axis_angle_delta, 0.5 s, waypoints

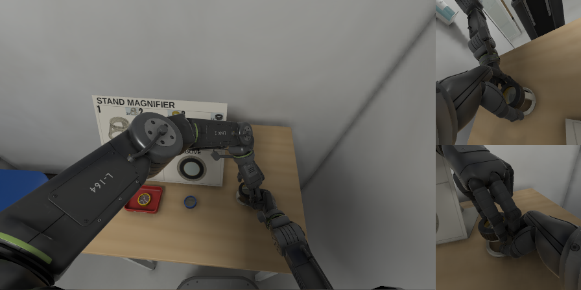R 409 -109 12, 39 66 -64, 86 -50 0, 10, tips 11 23 104, 12 56 105, 5 36 63, -8 34 55, -17 33 50. L 419 -94 58, 0 0 -100, 87 49 0, 66, tips 12 0 105, 20 -78 105, 5 -79 105, -8 -35 50, -18 -35 45. Base. Head 0 54. Camera 126 -1 709, 59 0 -81, 0 -100 0

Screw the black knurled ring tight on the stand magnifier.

right position: 0.0 0.0 0.0; rotation: 0.96 -0.15 -0.23 0.1; gripper: 1.1; thumb: 0.1 -0.1 0.1; index: 0.0 0.0 0.1; middle: 0.0 0.0 0.0; ring: 0.0 0.0 0.0; little: -0.1 0.0 -0.1
left position: 0.0 0.0 -0.1; rotation: 0.01 0.01 1.00 18.7; gripper: 6.6; thumb: 0.0 0.0 0.0; index: 0.0 0.0 0.0; middle: 0.0 0.0 0.0; ring: 0.0 0.1 0.6; little: 0.0 0.1 0.4
base: 0.0 0.0 0.0
